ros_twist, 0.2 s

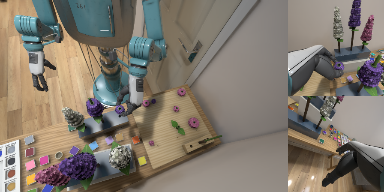R 416 -162 172, 0 0 -100, 100 0 0, 96, tips 15 -12 123, 21 106 124, 4 106 125. L 570 200 277, 30 -49 -82, -86 -52 0, 15, tips 15 -25 124, 15 -67 125, 7 -45 63. Base. Camera 751 249 761, -45 6 -89, -7 99 10

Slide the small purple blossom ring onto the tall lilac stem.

right_twist: {linear: {x: 0.000, y: 0.000, z: 0.000}, angular: {x: 0.00, y: 0.00, z: 0.00}}
right_gripper: {position: 0.096}
right_thumb: {thumb_x: 0.000, thumb_y: 0.000, thumb_z: 0.000}
right_index: {index_x: 0.000, index_y: 0.000, index_z: 0.000}
right_middle: {middle_x: 0.000, middle_y: 0.000, middle_z: 0.000}
left_twist: {linear: {x: -0.021, y: -0.122, z: 0.196}, angular: {x: 0.03, y: 0.00, z: -0.63}}
left_gripper: {position: 0.001}
left_thumb: {thumb_x: 0.000, thumb_y: 0.000, thumb_z: 0.000}
left_index: {index_x: 0.000, index_y: 0.000, index_z: 0.000}
left_middle: {middle_x: 0.000, middle_y: -0.001, middle_z: 0.005}
cmd_vel: {linear: {x: 0.000, y: 0.000}, angular: {z: 0.00}}
